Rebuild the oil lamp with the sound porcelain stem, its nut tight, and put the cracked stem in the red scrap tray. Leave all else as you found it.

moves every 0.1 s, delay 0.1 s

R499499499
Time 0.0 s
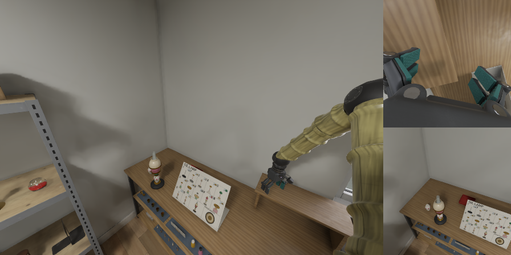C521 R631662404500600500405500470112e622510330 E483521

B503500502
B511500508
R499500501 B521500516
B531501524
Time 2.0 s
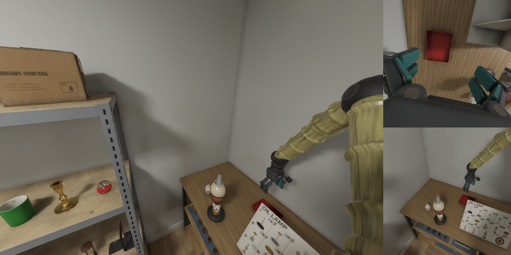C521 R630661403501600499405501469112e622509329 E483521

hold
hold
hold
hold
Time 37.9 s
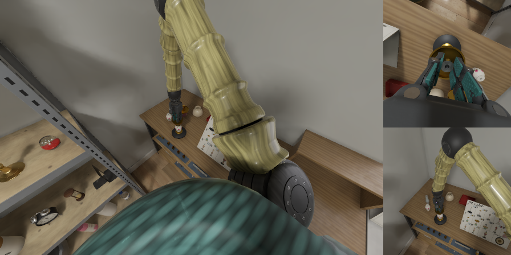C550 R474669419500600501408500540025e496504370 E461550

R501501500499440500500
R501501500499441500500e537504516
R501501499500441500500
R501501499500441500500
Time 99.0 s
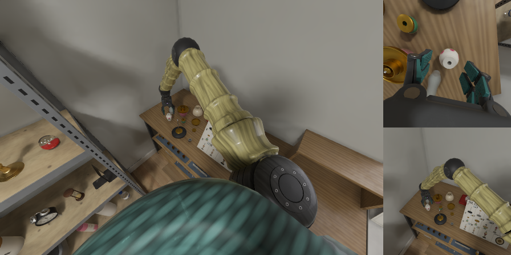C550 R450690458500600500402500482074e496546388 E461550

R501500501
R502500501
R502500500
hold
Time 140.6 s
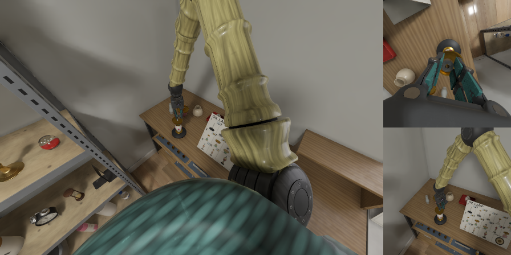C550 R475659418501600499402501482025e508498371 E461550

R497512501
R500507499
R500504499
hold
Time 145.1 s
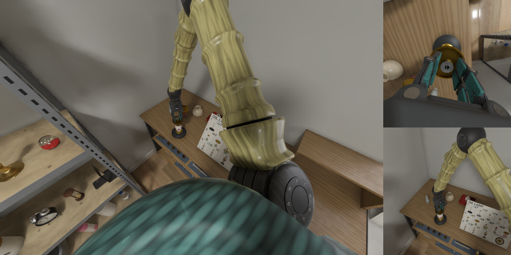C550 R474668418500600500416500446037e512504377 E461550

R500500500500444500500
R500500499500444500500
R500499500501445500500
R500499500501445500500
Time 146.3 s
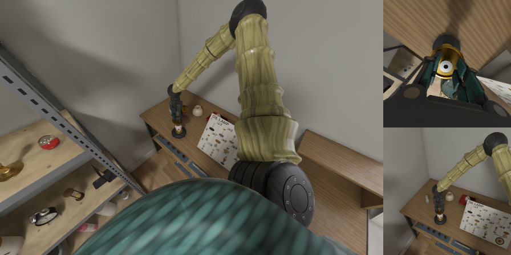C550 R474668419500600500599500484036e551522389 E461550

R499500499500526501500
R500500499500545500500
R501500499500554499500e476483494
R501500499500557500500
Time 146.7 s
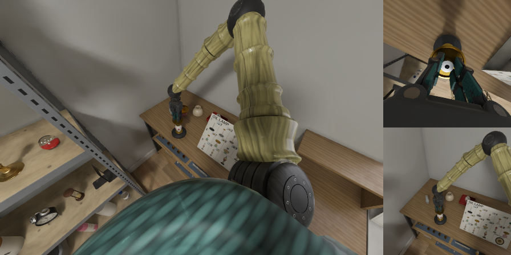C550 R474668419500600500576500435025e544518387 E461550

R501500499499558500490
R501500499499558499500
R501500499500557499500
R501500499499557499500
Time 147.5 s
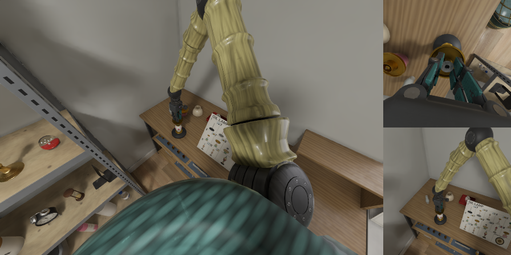C550 R474668419499600501426500433024e516505378 E461550

R501500499499557499500
R500500499499557500500
R500500499499558500500
R501500499499558500500
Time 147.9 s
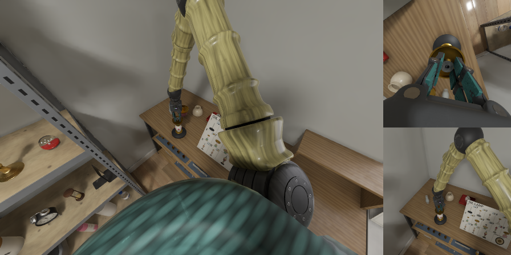C550 R474668419500600500401500511024e502503372 E461550

R501500499499557500500
R500500499499557500500
R500500499499557500500e471503487
R500500499500557499500
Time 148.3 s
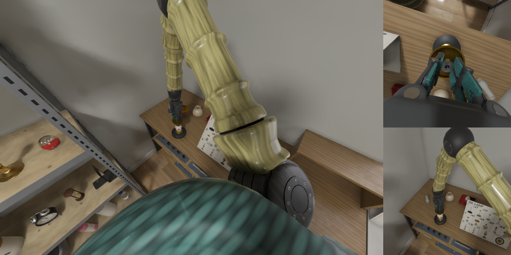C550 R474668419499600500442500582024e490503367 E461550

R500500499500557499500e470505486
R500500499499558500500
R500500499499556500500
R500500499499551500500
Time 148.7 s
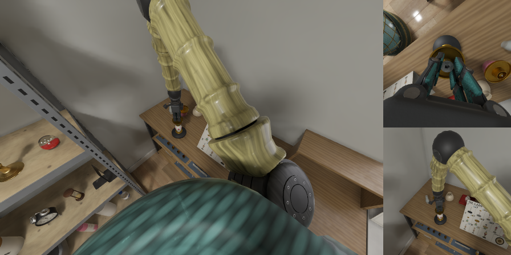C550 R474668418499600500522500598024e478505361 E461550

R500500499499543499500
R500500500499526499500
R500500500500510500500
hold
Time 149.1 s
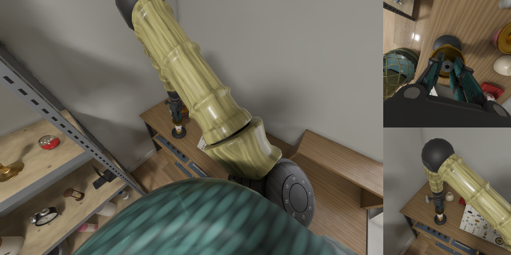C550 R474668419500600500559500581024e471508357 E461550

hold
R500500499500483500513
R500500499500464500500
R500500499500452500500
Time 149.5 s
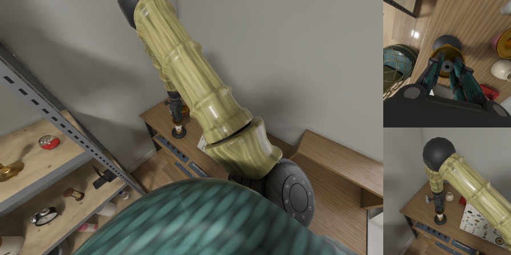C550 R474669418500600500537500593036e475506360 E461550

R500499500500447500500
R499499500500445500500
R500499500500444500500
R501500500501444500500
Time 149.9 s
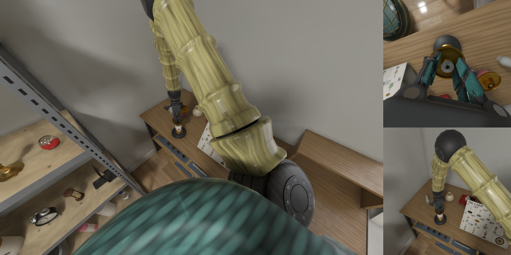C550 R474668418500600500456500590037e487504366 E461550

R500500500501445500500
R499499500500445500500
R500499500500444500500e533500514
R501499500500444500500
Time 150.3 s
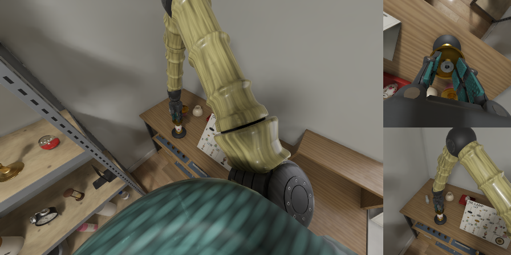C550 R474668419500600500404500527037e500503371 E461550

R501500500500445500500
R500500499500445500500
R499500499500445500500
R499499499500444500500
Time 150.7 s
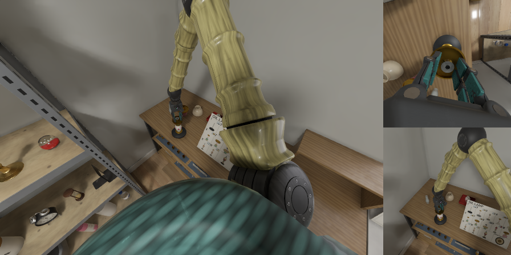C550 R474668418500600500416500446038e512504377 E461550

R500499500501444500500e535508513
R501500500501445500500
R501500500500445500500
R500500499500444500500
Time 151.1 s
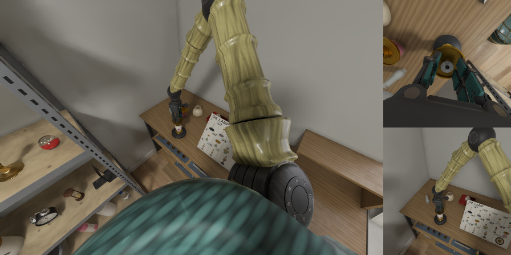C550 R474668419500600500494500400037e527509382 E461550

R500500499500444500500
R500500499500444500500
R500499500500445500500
R500499500500445500500e533519509
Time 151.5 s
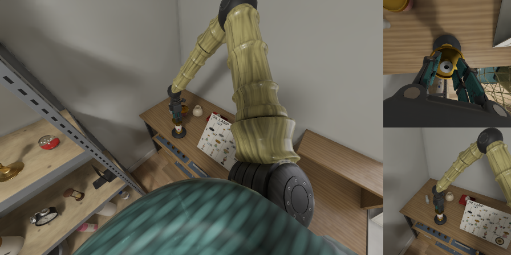C550 R474668419500600500563500423037e541516386 E461550

R500500499500445500500
R500500499500450501500
R500500499500461501480
R500499499500493500500
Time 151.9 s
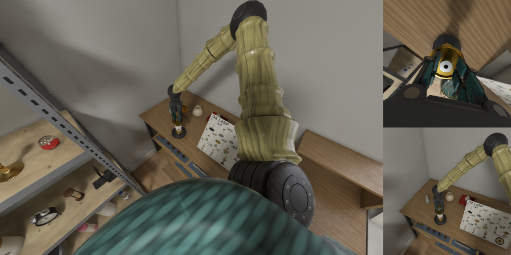C550 R474668419500600500599500484037e551523389 E461550

R499499499500526500500e491492497
R498499499500546500500
R499500499500553500500e476484494
R499499500500555500500
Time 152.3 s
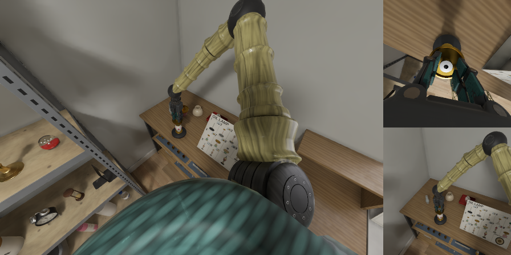C550 R474668418499600500567500426030e544518387 E461550

R500500500500556499500
R500500499499556499500e468484491
R500500499500556500500
R501500499500556500500
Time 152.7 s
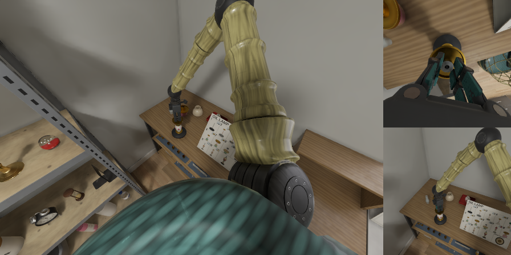C550 R474668419499600500500500400025e531510383 E461550

R501500499499556499490
R500500499499556499500e466489489
R500500499499556499500
R500500500500556499500
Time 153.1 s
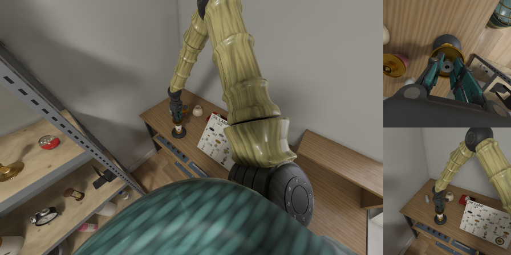C550 R474669419499600500425499434025e516506378 E461550

R500500500500556499500
R500500500500556500500
R500500500499556500500
R501500500499556500500
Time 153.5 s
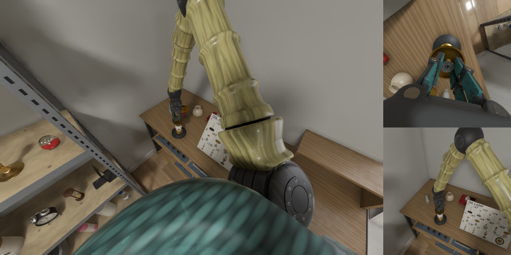C550 R474669419499600500401499513025e503504373 E461550

R500500500500555499500e472500488
R500500500500556499500
R500500500500556500500
R500500500499556500500
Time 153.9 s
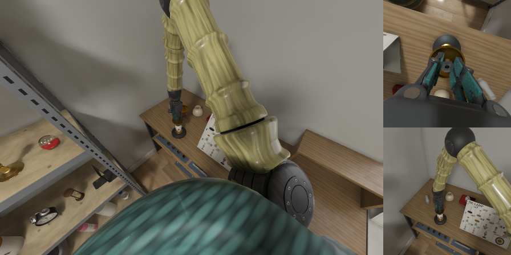C550 R474669419499600500444499583025e491503368 E461550

R500500500499555499500
R500500499499555499500
R500500499500554499500
R500501499500550500500
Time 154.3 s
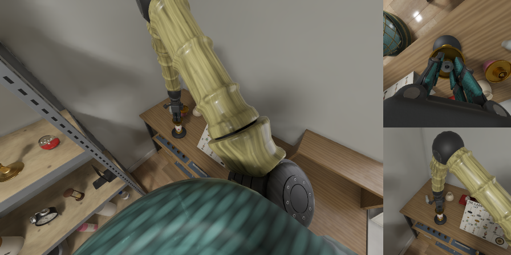C550 R474669419500600500523500597025e478505361 E461550

R500501499500539500512
R500501499500507499500
R500500499500474499500
R501499500500454500500
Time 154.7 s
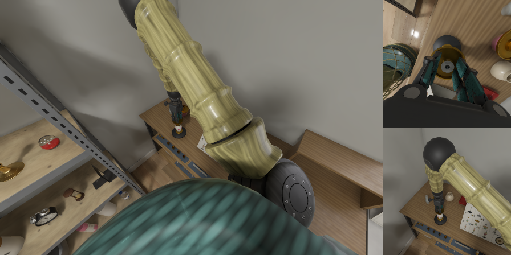C550 R474669418500600500528500596037e475506359 E461550

R501499500500447500500
R500500500500444500500
R499500500500444500500
R500499500500444500500e533496515
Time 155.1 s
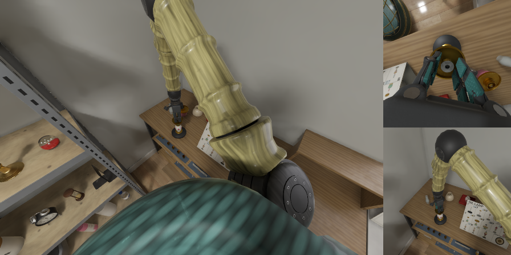C550 R474669419500600500447500585037e487504366 E461550

R500499500500444500500
R501499500500445500500
R500499499501445500500
R499500499501445500500
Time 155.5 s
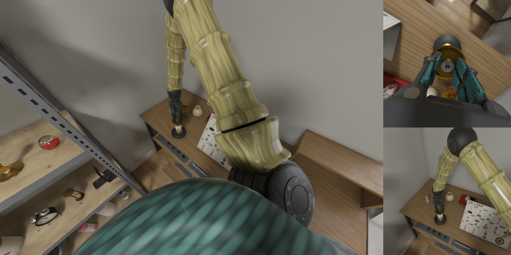C550 R474668418500600500404500528037e499503371 E461550

R500500499500444500500
R500500500500444500500e536505515
R501500500500445500500
R501500500500445500500
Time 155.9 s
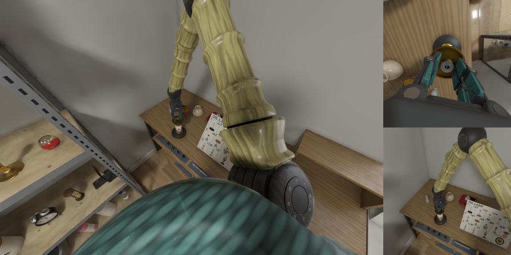C550 R474669418500600500416500446037e514505377 E461550

R499499499500445500500
R499499499500444500500
R500499499500444500500
R501500500500445500500
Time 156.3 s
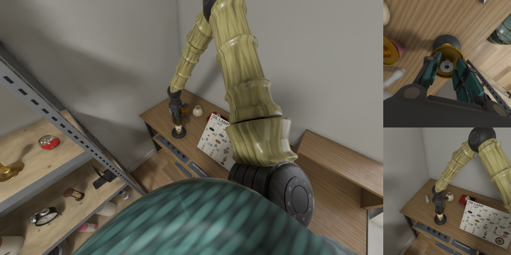C550 R474668419500600500484500401037e528509383 E461550

R501500500501445500500
R500500500501444501500e535517510
R500499499500444500500
R501500499500444500500
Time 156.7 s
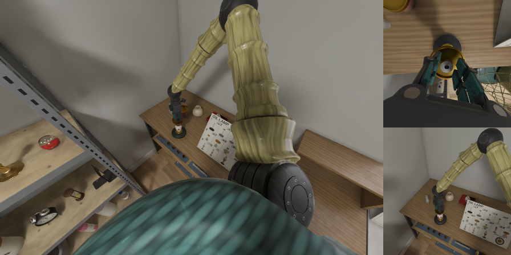C550 R474668419500600500563500423037e542516387 E461550

R500500499500445500500e529519507
R500500499500450500500
R500499500500459500500
R499499499500476500500
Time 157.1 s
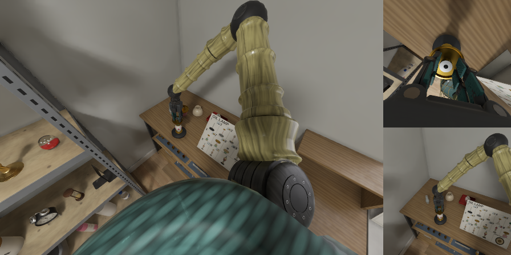C550 R474668419500600500600500490037e552523389 E461550

R499500499500492500500
hold
hold
R499499499500518500480
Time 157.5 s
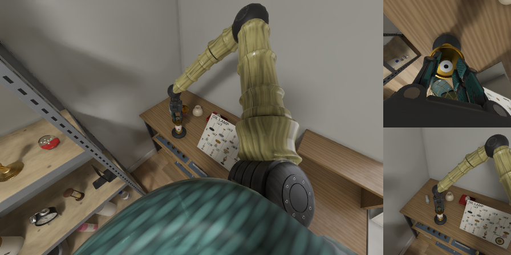C550 R474668419500600500600500493037e552524389 E461550

R498499499500536500500e487490497
R497499499500547500500
R500499499500553500500
R500499499500556500500e474482493
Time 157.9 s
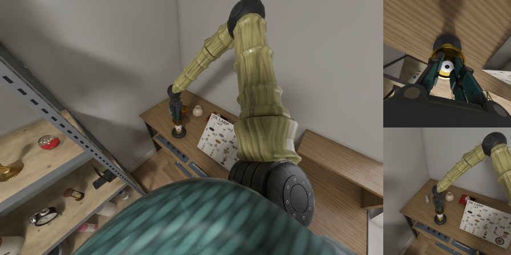C550 R474668419500600500568500427025e544518388 E461550

R500499499500557500500
R500499499500557500490
R500499499500556499500
R500500499499556499500e466486490
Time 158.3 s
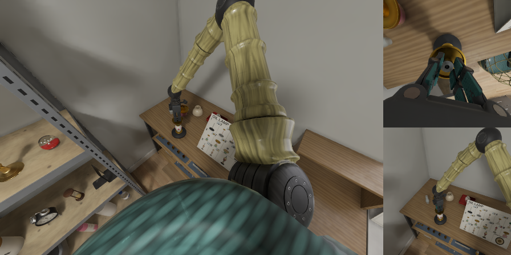C550 R474669419499600500500500400024e531511383 E461550

R500500499499556499500
R500500499499556499500
R500500499499556499500
R500500499499556500500
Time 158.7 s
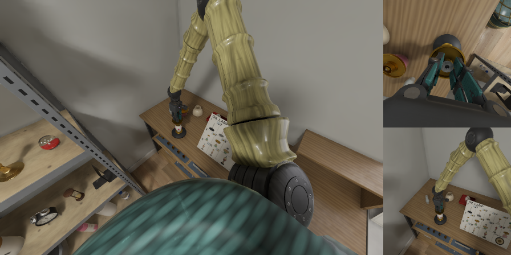C550 R474669419500600500425500434024e516506378 E461550

R501500499499556500500e471495489
R501500499499555500500
R500500499499555500500
R500500499499556499500e472499489
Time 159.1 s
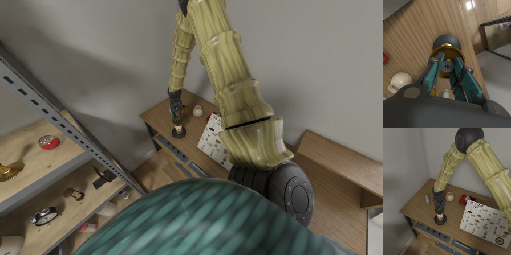C550 R474669419499600500401499512024e503504373 E461550

R500500499499556499500
R500500499499556500500
R500500499499555499500
R500500499499555499500
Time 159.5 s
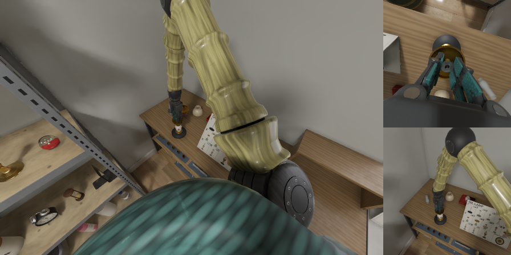C550 R474669419499600500443500582024e492503368 E461550

R500500499499556499500
R500500499499556499500
R500500499499554499500
R500500499499549500500
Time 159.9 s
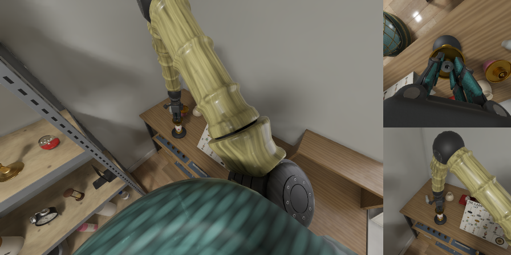C550 R474669419499600500524500597024e478506361 E461550

R500501499499539500513
R500500500500507499500
R500500500500474499500e515496508
R500500500500454500500
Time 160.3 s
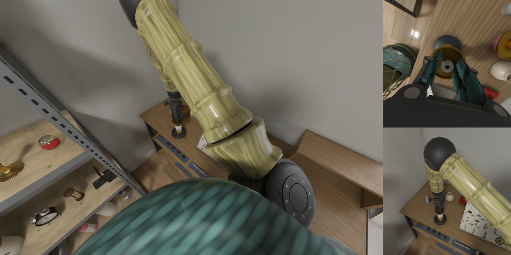C550 R474669419500600500537500593038e476506360 E461550

R501500500500446500500
R501499500500444500500
R499499499500445500500
R499499499500445500500
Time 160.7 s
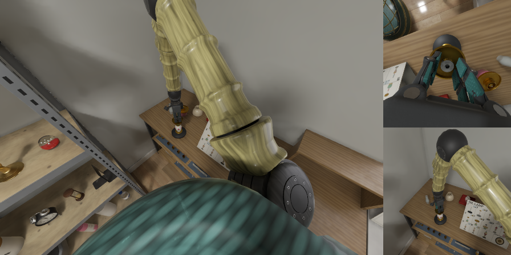C550 R474669418500600500457500590037e488504367 E461550

R500499500500444500500
R501499500500444500500
R500500500500445500500
R499500500501445500500e532502514
